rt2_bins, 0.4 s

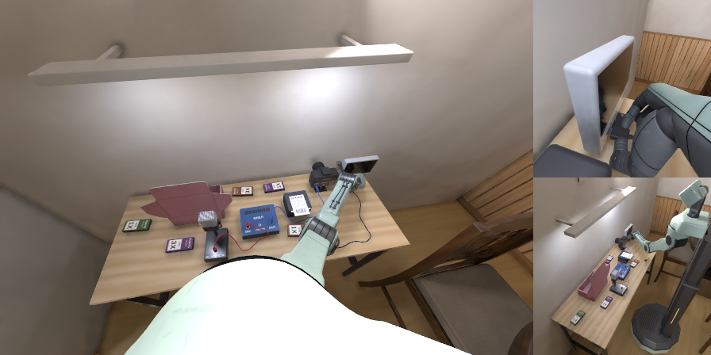R 638 -584 53, 49 -3 -87, -4 -100 1, 8, tips 22 37 129, 24 72 131, 8 55 75, -14 51 68. Base. Camera 104 -15 852, 63 -12 -77, -19 -98 0

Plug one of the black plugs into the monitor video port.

0 129 129 128 128 128 128 255 128 132 126 129 125 126 128 128 128 128 128 128 128 128 128
